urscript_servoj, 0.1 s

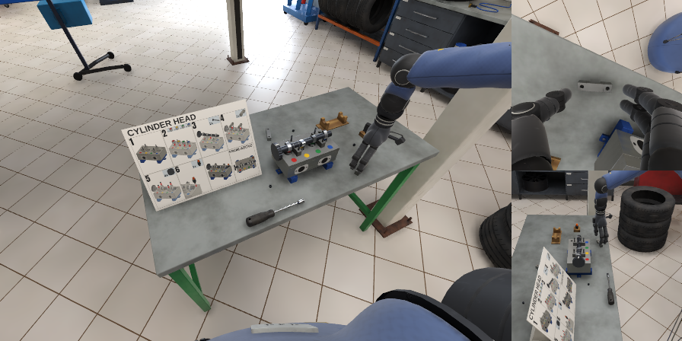R joints 117 67 -138 105 -66 5 2, 650 -571 881, -2 2 -100, -55 84 2, 87, tips 0 -56 177, 15 54 178, -15 54 178. Torso joints 726. Base. Head -12 49. Camera 131 -26 1539, 64 -13 -76, -21 -98 -1
servoj([2.0402, 1.1658, -2.4044, 1.8306, -1.1499, 0.0902, 0.0277])
rq_move(109)
set_thumb([0.000, -0.056, 0.177])
set_index([0.015, 0.054, 0.178])
set_middle([-0.015, 0.054, 0.178])
set_torso([0.726])
set_base([0.000, 0.000, 0.0000])
set_head([-0.2088, 0.8546])

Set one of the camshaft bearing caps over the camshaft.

servoj([1.9859, 1.1896, -2.3527, 1.8220, -1.1538, 0.0632, 0.0099])
set_index([0.015, 0.055, 0.178])
set_base([0.000, 0.000, -0.0005])
